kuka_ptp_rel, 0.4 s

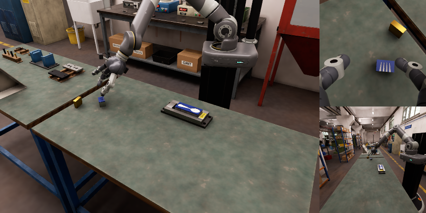R joints 94 45 45 108 78 -26 5, 432 -592 128, 36 -54 -76, -84 -55 -1, 81, tips 0 -53 176, 30 122 159, 0 51 178, -30 125 157. Torso joints 804. Camera 1383 -95 708, -81 -17 -56, -19 98 -2

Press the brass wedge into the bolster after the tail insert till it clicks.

PTP_REL {A1 -15.04, A2 8.57, A3 -6.86, A4 -21.65, A5 23.41, A6 -23.64, A7 13.05}
GRIP(81.2)
SET_torso({t1 -1.2})
